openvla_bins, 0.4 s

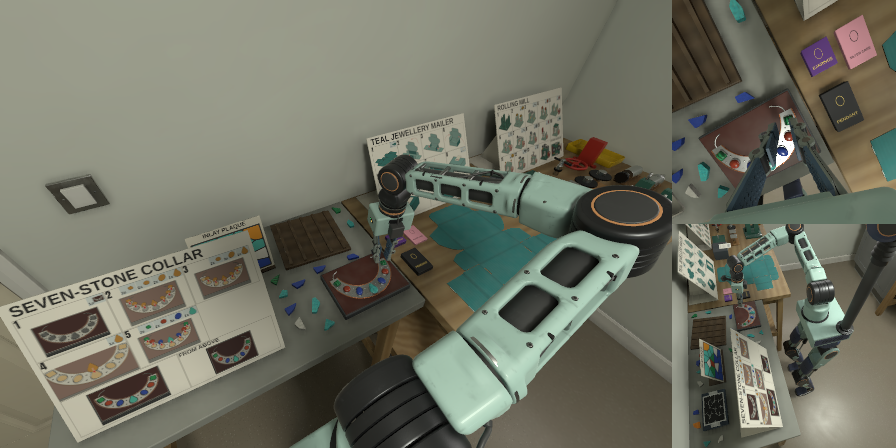R 131 86 823, -1 68 73, 97 -18 18, 21. Base. Head -29 43. Camera 1557, 0 -73 -68

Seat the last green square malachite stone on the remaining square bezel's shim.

95 112 93 120 107 104 151 128 128 128 128 128
